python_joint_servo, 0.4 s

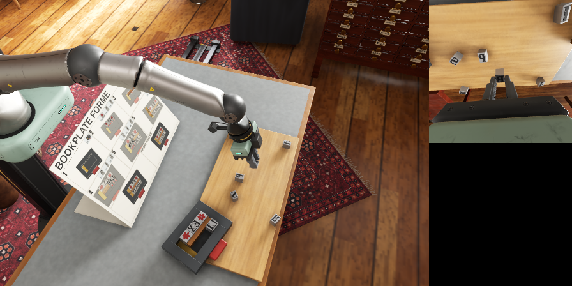R joints -8 69 6 46 -12 46 15, 817 124 82, 34 0 -94, -2 100 0, 19. Torso joints 594. Base. Camera 903 -435 927, -21 56 -80, 95 32 -3
arm.servo_j([-0.133, 1.203, 0.105, 0.799, -0.205, 0.801, 0.253])
arm.gripper.move(0.019)
torso.move(0.594)
base.move(0.000, 0.000, 0.000)

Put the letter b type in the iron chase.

arm.servo_j([-0.008, 1.059, 0.078, 1.071, -0.181, 0.677, 0.264])
arm.gripper.move(0.014)
